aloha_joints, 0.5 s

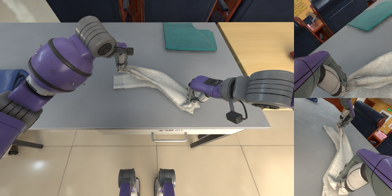R joints 127 77 -121 139 -139 37 -136, 399 -169 798, 6 5 -100, 77 63 7, 0, tips 14 41 124, 22 49 125, 4 49 126, -13 47 121. L joints 78 33 -48 112 30 -89 47, 554 100 819, 0 -1 -100, -100 10 0, 0, tips 15 -36 125, 21 -51 126, 4 -50 126, -13 -47 122. Torso joints 328. Base. Head 0 60. Camera 180 0 1191, 50 0 -87, 0 -100 0
[1.365, 0.573, -0.837, 1.961, 0.524, -1.557, 0.828, 0.00, 0.015, -0.036, 0.125, 0.021, -0.051, 0.126, 0.004, -0.050, 0.126, -0.013, -0.047, 0.122, 2.213, 1.342, -2.103, 2.431, -2.425, 0.654, -2.382, 0.00, 0.014, 0.041, 0.124, 0.022, 0.049, 0.125, 0.004, 0.049, 0.126, -0.013, 0.047, 0.121, 0.328, 0.000, 0.000, 0.000, -0.001, 1.049]

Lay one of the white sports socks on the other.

[1.279, 0.626, -0.829, 2.082, 0.446, -1.629, 0.952, 0.00, 0.021, -0.081, 0.098, 0.018, -0.023, 0.111, 0.006, -0.033, 0.117, -0.013, -0.047, 0.122, 2.197, 1.349, -2.107, 2.429, -2.445, 0.645, -2.380, 0.00, 0.021, 0.084, 0.097, 0.017, 0.022, 0.109, 0.005, 0.033, 0.117, -0.013, 0.047, 0.121, 0.328, 0.000, 0.000, 0.000, -0.001, 1.047]
